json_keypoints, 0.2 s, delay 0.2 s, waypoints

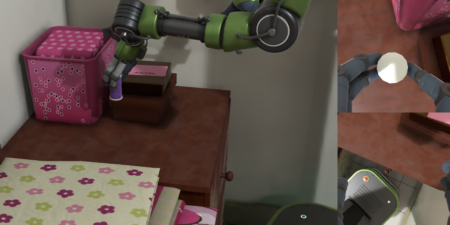R 380 14 264, 25 29 -92, 76 -65 1, 126, tips 0 -75 146, 12 74 147, -12 74 147. L 591 245 177, 40 3 -92, 6 -100 -1, 28, tips 0 22 145, 12 -23 146, -12 -23 146. Camera -257 1325 798, 47 -75 -47, -84 -54 0
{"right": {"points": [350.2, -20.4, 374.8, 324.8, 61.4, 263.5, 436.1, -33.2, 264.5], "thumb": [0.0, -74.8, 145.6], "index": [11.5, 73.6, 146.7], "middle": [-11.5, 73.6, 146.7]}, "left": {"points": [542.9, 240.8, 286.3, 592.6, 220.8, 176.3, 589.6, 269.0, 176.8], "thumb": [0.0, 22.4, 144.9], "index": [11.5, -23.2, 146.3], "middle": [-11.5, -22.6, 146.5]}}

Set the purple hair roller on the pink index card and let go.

{"right": {"points": [349.9, -20.4, 374.8, 324.6, 61.5, 263.5, 436.0, -33.1, 264.5]}, "left": {"points": [560.8, 141.9, 319.4, 607.3, 117.4, 210.1, 612.5, 151.5, 210.2], "thumb": [0.0, 13.7, 141.4], "index": [11.5, -14.9, 144.2], "middle": [-11.5, -14.3, 144.4]}}
